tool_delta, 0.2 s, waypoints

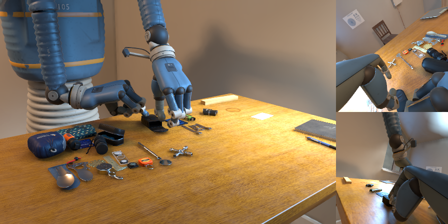R -94 365 1166, 72 67 18, 68 -66 -32, 0, tips 37 70 129, 31 80 199, 10 70 120, -18 65 107. L -1 362 1047, 0 100 -1, -43 0 90, 26, tips 29 -39 176, 31 -111 178, 10 -70 120, -18 -65 106. Camera 404, 0 29 96, 100 -1 0

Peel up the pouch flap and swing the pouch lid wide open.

R502500499499498503500t500500500i499505501m500500500r500500500 L495503496500497504501t500500500i499500499m500500499r500500500
